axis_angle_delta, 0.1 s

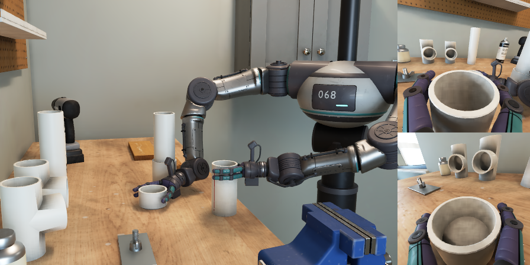R 438 -352 27, 97 -15 -18, -16 -99 -1, 83, tips 0 -50 96, 8 49 96, -8 49 97. L 388 -194 105, 50 -87 0, -87 -50 0, 75, tips 0 44 96, 8 -43 97, -8 -43 97. Camera 1221 254 362, -85 -50 -18, -51 86 0

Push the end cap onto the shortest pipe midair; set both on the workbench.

right rotation: 0.55 -0.51 0.67 0.1; gripper: 7.9; thumb: 0.0 0.6 0.0; index: 0.0 -0.6 0.0; middle: 0.0 -0.6 0.0
left position: 0.0 0.0 0.0; gripper: 6.8; thumb: 0.0 -0.6 0.0; index: 0.0 0.4 0.0; middle: 0.0 0.4 0.0
